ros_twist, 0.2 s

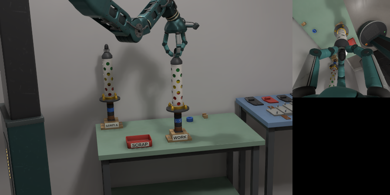R 590 327 393, 0 0 -100, -96 -28 0, 21, tips 0 -18 151, 18 10 151, -16 9 150. Base. Camera -251 -1392 721, 36 90 -26, 92 -38 -4

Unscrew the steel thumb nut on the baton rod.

twist: {linear: {x: 0.002, y: 0.003, z: 0.001}, angular: {x: -0.02, y: 0.00, z: 0.28}}
gripper: {position: 0.023}
thumb: {thumb_x: 0.000, thumb_y: 0.000, thumb_z: 0.000}
index: {index_x: 0.000, index_y: 0.000, index_z: 0.000}
middle: {middle_x: 0.000, middle_y: 0.000, middle_z: 0.000}
cmd_vel: {linear: {x: 0.000, y: 0.000}, angular: {z: 0.00}}
